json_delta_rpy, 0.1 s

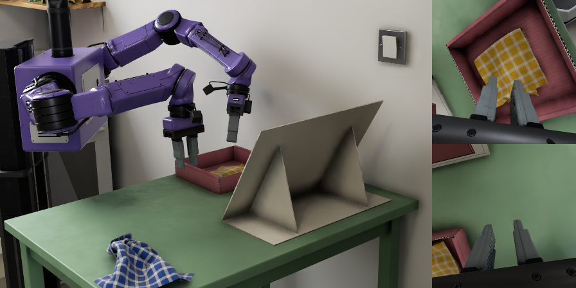R 446 -299 127, 6 -5 -100, -74 -67 -1, 30. L 543 -27 113, -12 -36 -93, -6 93 -35, 23. Base. Camera 690 -2007 685, -9 95 -28, 100 9 -3

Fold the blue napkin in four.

{"right": {"position": {"x": -8.9, "y": -15.4, "z": 0.5}, "grip": 0.34}, "left": {"position": {"x": -0.2, "y": -5.7, "z": -0.3}, "rotation": {"roll": -1.3, "pitch": 1.5, "yaw": 3.8}, "grip": 0.28}}
